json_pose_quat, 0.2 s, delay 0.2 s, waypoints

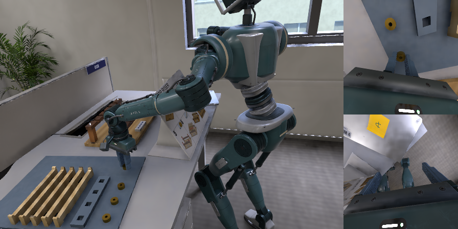R 326 -133 209, 0 0 -100, 0 -100 0, 110. L 121 614 51, 0 0 -100, 98 22 0, 23. Base. Camera -602 930 605, 71 -55 -43, -64 -76 -9
{"right": {"position": [0.326, -0.133, 0.209], "rotation": [0.000, 1.000, 0.000, 0.000], "gripper": 0.110}, "left": {"position": [0.121, 0.614, 0.051], "rotation": [0.000, 0.625, 0.780, 0.000], "gripper": 0.023}, "base": [0.000, 0.000, 0.000]}

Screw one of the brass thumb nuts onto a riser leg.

{"right": {"position": [0.327, -0.133, 0.209]}, "left": {"position": [0.205, 0.568, 0.107], "rotation": [0.000, 0.548, 0.836, 0.001], "gripper": 0.015}}
